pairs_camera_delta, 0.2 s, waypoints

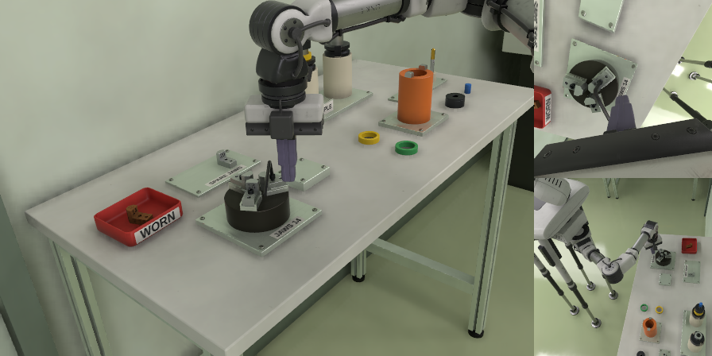R 34 -9 843, 8 87 48, 98 1 -17, 0. Base. Camera 503, -8 -87 -48

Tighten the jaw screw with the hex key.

position x=-33 y=+8 z=+0 rotation rx=-0.2 ry=-3.0 rz=-1.5 | base forward=+0 left=+0 turn_left=+0.0
